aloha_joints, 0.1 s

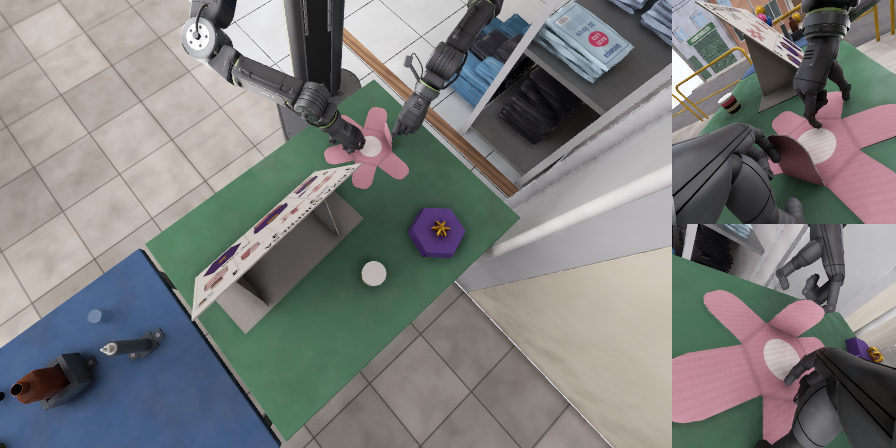R joints 57 33 -70 88 71 -55 -15, 544 -63 812, -1 -3 -100, 47 88 -3, 42, tips 12 0 101, 13 74 102, 6 36 63, -8 34 55, -18 33 50. L joints 58 40 -70 95 70 -49 12, 546 79 848, -9 -18 -98, -76 65 -5, 27, tips 13 -12 91, 13 -66 91, 5 -37 62, -8 -33 55, -18 -33 50. Torso joints 691. Base. Camera 1005 -240 1652, -27 10 -96, 26 96 2
[1.016, 0.705, -1.226, 1.653, 1.224, -0.854, 0.201, 0.33, 0.013, -0.012, 0.091, 0.013, -0.066, 0.091, 0.005, -0.037, 0.062, -0.008, -0.033, 0.055, -0.018, -0.033, 0.050, 0.991, 0.580, -1.226, 1.528, 1.241, -0.952, -0.264, 0.53, 0.012, 0.000, 0.101, 0.013, 0.074, 0.102, 0.006, 0.036, 0.063, -0.008, 0.034, 0.055, -0.018, 0.033, 0.050, 0.691, 0.000, 0.000, 0.000]

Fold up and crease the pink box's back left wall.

[1.063, 0.664, -1.267, 1.600, 1.273, -0.917, -0.014, 0.43, 0.012, -0.005, 0.094, 0.012, -0.074, 0.095, 0.005, -0.037, 0.062, -0.008, -0.033, 0.055, -0.017, -0.033, 0.050, 0.990, 0.573, -1.238, 1.510, 1.236, -0.967, -0.266, 0.35, 0.013, 0.000, 0.101, 0.015, 0.063, 0.103, 0.006, 0.036, 0.063, -0.008, 0.034, 0.055, -0.018, 0.033, 0.049, 0.691, 0.000, 0.000, 0.000]
